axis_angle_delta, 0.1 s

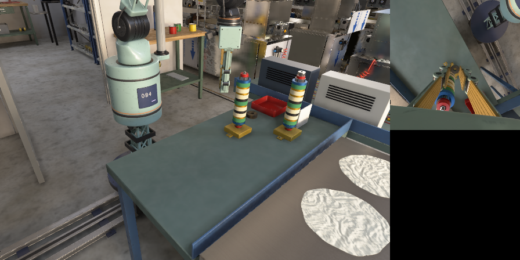R 587 97 217, 0 0 -100, -77 64 0, 29. Camera 1252 -669 609, -63 58 -52, 67 74 2

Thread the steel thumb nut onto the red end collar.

position: 0.7 0.5 2.8; rotation: 0.00 0.00 1.00 10.0; gripper: 2.0
